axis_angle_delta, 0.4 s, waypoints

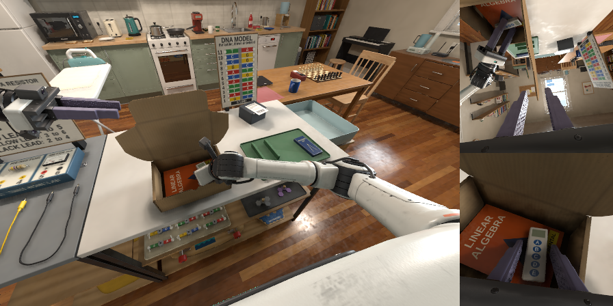R 532 -42 37, 62 20 -76, 31 -95 0, 56. L 599 165 304, 7 -96 -25, 100 7 0, 35. Base. Head -17 46. Camera 147 -24 520, 67 -21 -72, -30 -96 0

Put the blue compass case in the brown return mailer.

right position: -1.1 -1.3 7.4; rotation: 0.68 -0.73 0.04 0.2; gripper: 6.3
left position: 0.0 0.0 0.0
base: 0.0 0.0 0.0
head: 0.1 -0.2
